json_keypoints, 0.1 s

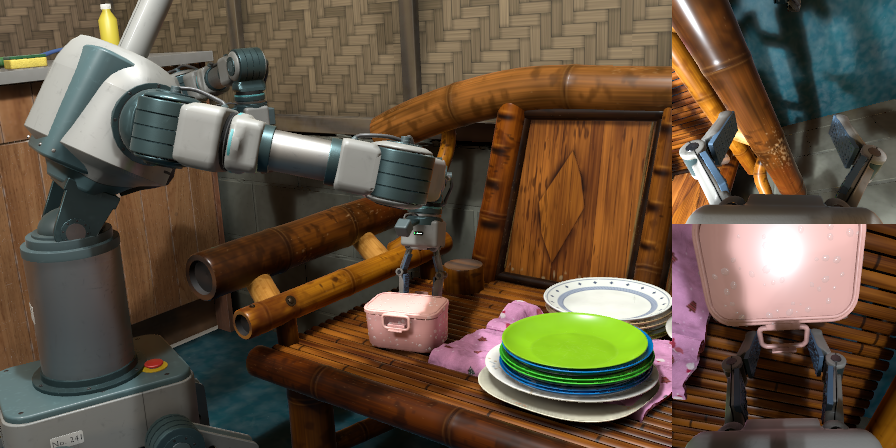R 575 -212 74, -22 -15 -96, -57 82 0, 53. L 424 159 280, 0 0 -100, 0 100 0, 96. Base. Camera -200 -1374 577, 45 86 -25, 87 -48 -7
{"right": {"points": [601.4, -194.2, 189.7, 595.3, -242.3, 74.1, 554.1, -182.5, 74.2]}, "left": {"points": [424.3, 159.2, 400.5, 424.0, 217.2, 280.5, 424.0, 101.2, 280.5]}, "base": [0.0, 0.0, 0.000]}

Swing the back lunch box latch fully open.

{"right": {"points": [585.6, -207.5, 196.9, 593.7, -241.2, 77.2, 555.2, -185.5, 78.0]}, "left": {"points": [424.2, 159.3, 400.5, 423.9, 217.3, 280.5, 424.0, 101.3, 280.5]}}
